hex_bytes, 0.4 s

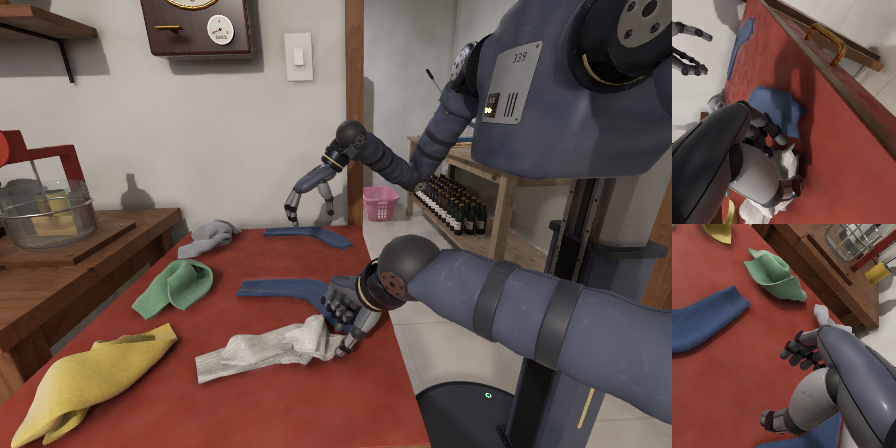R -66 252 717, 0 100 1, -98 0 -20, 66, tips 15 6 124, 21 87 125, 4 87 125, -12 88 121, -27 88 110. L -1 345 404, -46 89 -1, 3 0 -100, 26, tips 15 -18 124, 15 -75 125, 6 -43 74, -10 -40 66, -21 -39 60. Base. Camera 1161, -1 35 94, 100 3 0

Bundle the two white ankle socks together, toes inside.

8008008008008008004F5800800800800800800800800800800800800800800800800800800800800800CDF8077D480080784780180080080080080780C800800800800800800
